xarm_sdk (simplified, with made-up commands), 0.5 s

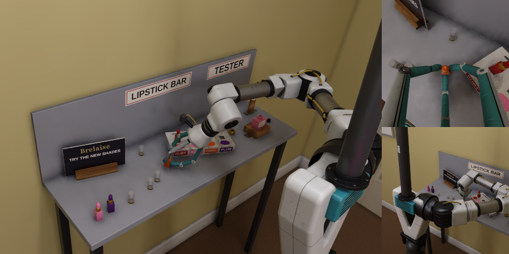R 565 -11 30, 50 30 -81, 10 -95 -29, 19, tips 0 -16 199, 13 8 199, -14 8 199. Base. Camera -152 680 858, 56 -61 -56, -68 -73 11
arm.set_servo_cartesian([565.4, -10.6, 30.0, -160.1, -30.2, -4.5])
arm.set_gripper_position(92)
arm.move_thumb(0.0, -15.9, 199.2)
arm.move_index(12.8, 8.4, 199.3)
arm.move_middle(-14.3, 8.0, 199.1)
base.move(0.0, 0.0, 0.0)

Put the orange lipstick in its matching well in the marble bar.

arm.set_servo_cartesian([566.2, -17.3, 49.2, -160.2, -30.0, -7.2])
arm.set_gripper_position(16)
arm.move_thumb(0.0, -6.2, 196.3)
arm.move_index(0.8, 0.3, 194.4)
arm.move_middle(-2.7, 1.7, 195.0)
base.move(-0.1, 0.0, 0.0)
